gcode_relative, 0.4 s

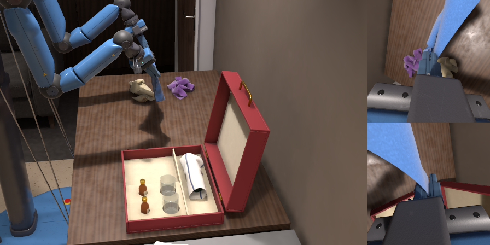R 555 -97 325, 56 25 -79, 82 -4 57, 6. L 535 186 324, 45 -22 -87, -89 -12 -43, 2. Base. Camera 431 -1816 1172, 12 84 -53, 99 -13 1

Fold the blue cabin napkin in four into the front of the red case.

T1 G91 G1 X0.0 Y0.0 Z0.0 A0.0 B0.0 C0.0 S5.5
T2 G91 G1 X0.0 Y0.0 Z0.0 A0.0 B0.0 C0.0 S0.0
